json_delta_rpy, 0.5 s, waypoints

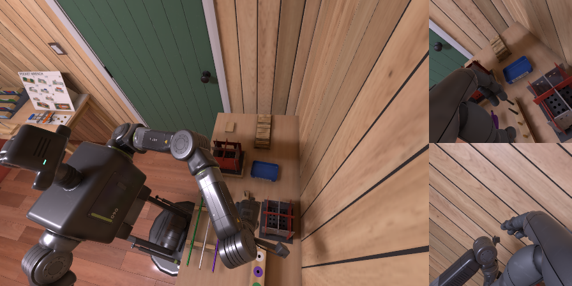R 410 -196 451, 17 98 11, 96 -19 19, 96, tips 15 -12 123, 21 106 124, 4 106 125, -13 107 122, -28 104 102. L 543 101 262, 2 8 -100, 11 -99 -7, 40, tips 15 -19 125, 24 -74 125, 6 -74 125, -10 -40 66, -21 -39 59. Base. Camera 590 -54 981, -32 47 -82, 93 33 -17

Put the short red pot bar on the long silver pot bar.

{"right": {"position": {"x": 0.8, "y": 0.8, "z": -0.3}, "rotation": {"roll": -0.1, "pitch": 0.0, "yaw": 0.0}}, "left": {"position": {"x": -6.2, "y": -7.3, "z": 6.2}, "rotation": {"roll": 0.0, "pitch": 0.3, "yaw": 0.0}, "grip": 0.41, "thumb": {"thumb_x": 0.1, "thumb_y": -0.1, "thumb_z": 0.0}, "index": {"index_x": 0.0, "index_y": -0.1, "index_z": 0.0}, "middle": {"middle_x": 0.0, "middle_y": -0.5, "middle_z": 0.2}, "ring": {"ring_x": 0.0, "ring_y": 0.0, "ring_z": 0.2}, "little": {"little_x": 0.1, "little_y": 0.0, "little_z": 0.4}}, "base": {"forward": 0.0, "left": -0.1, "turn_left": 0.0}}
